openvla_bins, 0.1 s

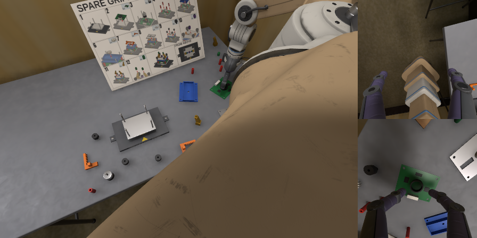R 208 -168 758, 0 50 87, -43 78 -45, 48, tips 0 -33 146, 0 32 147. L -461 391 237, 0 50 86, -22 -84 49, 126, tips 0 75 146, 0 -74 147. Base. Head -54 60. Camera 618, 0 -50 -87

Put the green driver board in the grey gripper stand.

128 129 131 128 128 128 98 128 128 128 128 128 128 128 128 128 128 128 128 255 128 128 128 128 128 128 128 128 128 128 128
